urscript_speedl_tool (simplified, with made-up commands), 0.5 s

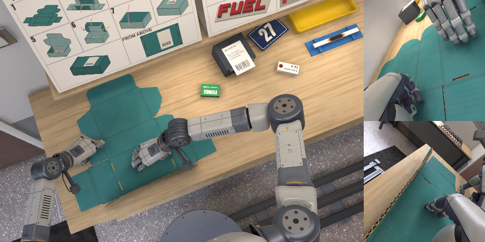R -117 1318 183, -4 100 0, -90 -3 -44, 96, tips 15 -14 122, 21 106 124, 3 109 125, -13 107 122, -28 104 102. L -332 1332 208, 7 99 8, -71 11 -70, 28, tips 15 -16 107, 17 -75 108, 6 -44 74, -10 -40 66, -22 -40 60. Base. Camera 1332, -1 97 24, 100 1 0

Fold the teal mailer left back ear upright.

right: speedl(in_tool([0.000, 0.000, 0.000, 0.00, 0.00, 0.00]), a=5)
right: rq_move(10)
right: set_thumb([0.000, 0.005, 0.001])
right: set_index([0.000, 0.000, 0.000])
right: set_middle([0.002, -0.001, 0.001])
right: set_ring([0.000, 0.000, 0.000])
right: set_little([0.000, 0.000, 0.000])
left: speedl(in_tool([0.001, -0.005, -0.027, 0.50, 0.00, 0.00]), a=5)
left: rq_move(226)
left: set_thumb([0.003, -0.007, -0.004])
left: set_index([0.000, 0.000, 0.000])
left: set_middle([0.000, 0.000, 0.000])
left: set_ring([0.000, 0.000, 0.000])
left: set_little([0.000, 0.000, 0.000])
set_base([0.000, 0.000, 0.000])
